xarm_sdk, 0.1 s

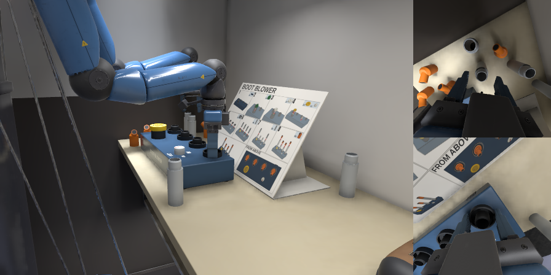R 475 -81 85, 0 0 -100, -29 -96 0, 56. L 513 380 141, 7 13 -99, 88 -48 0, 60. Base. Camera 238 -887 330, 25 94 -24, 97 -26 1
right.set_servo_cartesian([474.8, -81.1, 84.9, 180.0, -0.1, -16.7])
right.set_gripper_position(503)
left.set_servo_cartesian([513.0, 380.0, 141.3, 179.9, -8.6, 61.1])
left.set_gripper_position(538)
base.move(0.0, 0.0, 0.0)

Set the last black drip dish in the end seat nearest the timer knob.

right.set_servo_cartesian([474.1, -80.8, 83.6, 180.0, 0.0, -16.8])
right.set_gripper_position(630)
left.set_servo_cartesian([513.2, 380.1, 130.0, 180.0, -8.6, 61.1])
base.move(0.2, 0.0, 0.0)
